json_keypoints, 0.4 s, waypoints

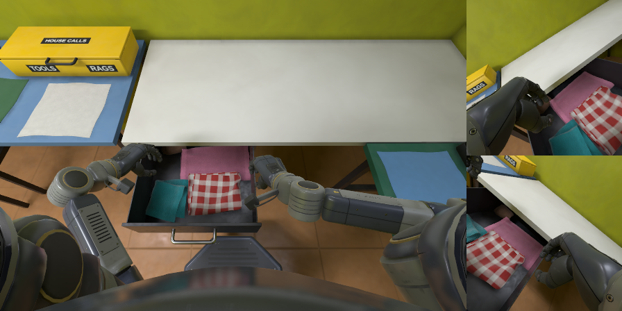R 343 -70 833, 10 17 -98, 96 26 14, 26, tips 15 26 124, 21 67 125, 4 67 125, -12 68 121, -27 70 109. L 376 241 852, 13 -28 -95, -95 23 -20, 26, tips 15 -26 124, 21 -67 125, 4 -68 125, -13 -68 121, -27 -70 109. Base. Head 0 62. Camera 97 0 1444, 47 0 -88, 0 -100 0
{"right": {"points": [331.2, -90.5, 950.5, 321.1, -76.4, 829.6, 365.3, -64.4, 836.1], "thumb": [14.9, 26.0, 124.1], "index": [21.0, 67.2, 125.0], "middle": [4.0, 67.4, 125.3], "ring": [-12.2, 68.2, 121.5], "little": [-27.5, 70.1, 108.9]}, "left": {"points": [360.9, 274.1, 966.0, 354.4, 246.0, 847.2, 398.6, 235.4, 856.4], "thumb": [14.9, -26.0, 124.5], "index": [20.8, -67.0, 125.1], "middle": [3.9, -67.6, 125.2], "ring": [-12.6, -68.0, 121.3], "little": [-27.5, -69.7, 109.5]}, "base": [0.0, 0.0, 0.000], "head": [-0.001, 1.083]}

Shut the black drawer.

{"right": {"points": [331.0, -90.5, 950.8, 320.8, -76.4, 829.8, 365.4, -64.4, 836.4], "thumb": [15.0, 25.7, 123.9], "index": [21.3, 68.0, 124.7], "middle": [3.9, 67.5, 124.9], "ring": [-12.1, 68.1, 121.5], "little": [-27.6, 70.3, 109.1]}, "left": {"points": [360.7, 274.1, 966.2, 354.1, 246.1, 847.4, 398.5, 235.4, 856.6], "thumb": [14.8, -25.9, 124.3], "index": [21.0, -67.9, 125.4], "middle": [3.9, -68.5, 125.7], "ring": [-12.5, -67.6, 122.1], "little": [-27.6, -69.4, 109.5]}, "base": [-54.9, 0.0, -0.002], "head": [-0.001, 1.081]}
